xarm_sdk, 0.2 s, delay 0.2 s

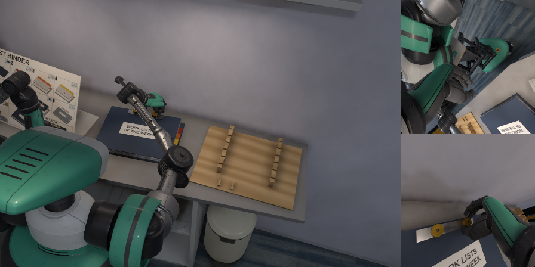R 656 -33 915, 4 -1 -100, 79 -61 4, 28, tips 15 25 124, 24 68 125, 6 68 125, -10 40 66, -21 39 59. L 300 167 1099, 38 -43 -82, 91 2 41, 12, tips 15 -33 124, 21 -60 125, 4 -60 125, -12 -61 122, -27 -63 109. Base. Camera -311 -416 2050, 62 12 -77, 24 -97 5
right.set_servo_cartesian([655.9, -32.8, 915.1, 177.9, -0.7, 52.2])
right.set_gripper_position(247)
right.move_thumb(14.7, 25.5, 124.0)
right.move_index(23.9, 68.4, 125.1)
right.move_middle(6.4, 68.4, 125.4)
right.move_ring(-10.2, 40.1, 65.7)
right.move_little(-21.5, 39.2, 58.7)
left.set_servo_cartesian([299.7, 166.8, 1099.2, 153.3, 23.7, 79.6])
left.set_gripper_position(104)
left.move_thumb(14.9, -33.4, 124.2)
left.move_index(21.3, -60.3, 124.9)
left.move_middle(3.6, -60.1, 124.9)
left.move_ring(-12.1, -61.3, 121.9)
left.move_little(-27.0, -62.5, 109.1)
base.move(0.0, 0.0, 0.0)

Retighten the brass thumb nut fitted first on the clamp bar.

right.set_servo_cartesian([655.2, -32.3, 930.2, 177.9, -0.7, 54.6])
right.set_gripper_position(288)
right.move_thumb(14.7, 22.5, 124.0)
right.move_index(23.9, 70.3, 125.1)
right.move_middle(6.4, 70.5, 125.4)
right.move_ring(-10.3, 40.3, 65.0)
right.move_little(-21.3, 39.2, 59.2)
left.set_servo_cartesian([299.7, 166.7, 1099.2, 153.3, 23.7, 79.6])
left.move_thumb(14.5, -33.4, 123.9)
left.move_index(21.3, -60.7, 125.7)
left.move_middle(3.6, -60.0, 124.8)
left.move_ring(-11.8, -61.8, 121.7)
left.move_little(-27.1, -62.5, 109.1)
